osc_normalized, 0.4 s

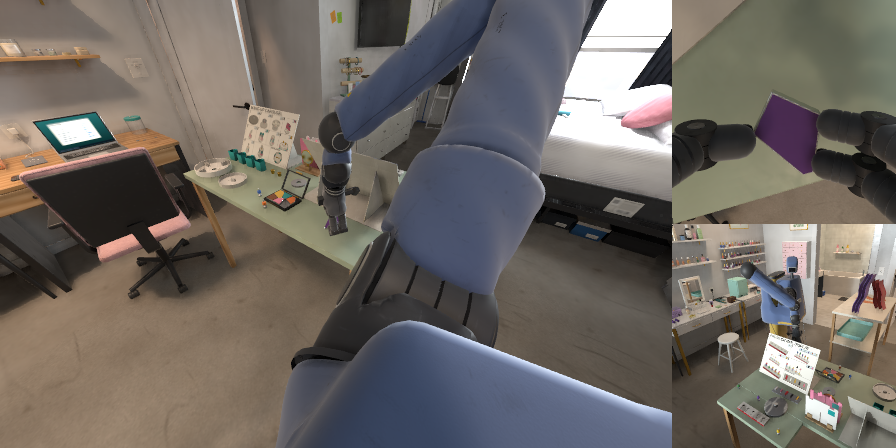R 360 -656 873, 20 -29 -93, -65 68 -35, 39, tips 0 -31 159, 15 31 161, -15 31 160. Base. Head -66 39. Camera 86 -86 1376, 32 -71 -63, -91 -41 0

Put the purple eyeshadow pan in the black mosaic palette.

[0.335, -0.108, 0.039, -0.025, -0.472, -0.610, 0.69, 0.000, 0.000, 0.000, 0.000, 0.000, 0.000, 0.000, 0.000, 0.000, 0.000, 0.000, 0.000, 0.000, 0.000]
